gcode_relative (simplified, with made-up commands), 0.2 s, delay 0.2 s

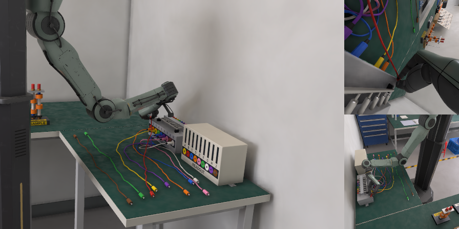R 711 -26 100, 75 35 -57, -56 79 -26, 0, tips 19 44 149, 21 71 151, 9 53 82, -13 50 72. Base. Camera -918 -1265 663, 80 54 -26, 58 -81 8

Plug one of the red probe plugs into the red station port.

G91 G1 X0.8 Y0.2 Z-1.9
M100 (index) -0.2 1.9 -0.1
M100 (middle) 0.0 0.0 1.0
M100 (ring) 0.0 -0.3 1.0
